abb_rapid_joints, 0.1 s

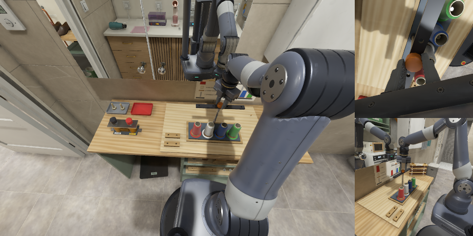R joints -7 29 81 0 70 -129, 511 60 221, 0 0 -100, -69 -72 0, 29. Torso joints 481. Base. Camera 13 171 718, 58 14 -80, 23 -97 0
MoveAbsJ [-7.4,28.9,81.3,0.3,69.9,-128.9], vmax, fine, tool0;
g_MoveTo 29.3;
Set_torso [480.6];
Set_base [0.0,0.0,0.0];

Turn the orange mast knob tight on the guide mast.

MoveAbsJ [-7.4,28.9,81.3,0.3,70.0,-127.8], vmax, fine, tool0;
g_MoveTo 20.4;
Set_base [0.0,0.1,0.0];
